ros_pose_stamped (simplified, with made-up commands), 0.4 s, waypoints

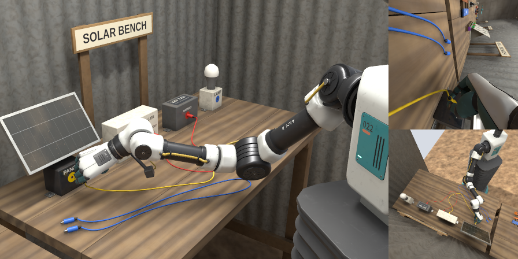R 609 -511 902, 43 -60 -67, 81 59 -1, 0, tips 15 36 124, 16 58 125, 7 45 63, -10 43 56, -22 42 51. Base. Camera 624 611 1539, -27 -87 -40, -96 29 2
pose: {position: {x: 0.6087, y: -0.5110, z: 0.9016}, orientation: {x: 0.413, y: 0.815, z: -0.187, w: 0.359}}
gripper: {position: 0.0001}
thumb: {thumb_x: 0.0150, thumb_y: 0.0362, thumb_z: 0.1236}
index: {index_x: 0.0158, index_y: 0.0580, index_z: 0.1255}
middle: {middle_x: 0.0066, middle_y: 0.0447, middle_z: 0.0627}
ring: {ring_x: -0.0103, ring_y: 0.0428, ring_z: 0.0561}
little: {little_x: -0.0220, little_y: 0.0417, little_z: 0.0510}
base: {forward: 0.0000, left: 0.0000, turn_left: 0.000}

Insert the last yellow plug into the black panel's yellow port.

pose: {position: {x: 0.6109, y: -0.5137, z: 0.9025}, orientation: {x: 0.413, y: 0.815, z: -0.188, w: 0.361}}
gripper: {position: 0.0003}
thumb: {thumb_x: 0.0160, thumb_y: 0.0453, thumb_z: 0.1207}
index: {index_x: 0.0170, index_y: 0.0480, index_z: 0.1225}
middle: {middle_x: 0.0065, middle_y: 0.0447, middle_z: 0.0627}
ring: {ring_x: -0.0104, ring_y: 0.0430, ring_z: 0.0557}
little: {little_x: -0.0213, little_y: 0.0408, little_z: 0.0516}
base: {forward: -0.0001, left: -0.0001, turn_left: 0.000}
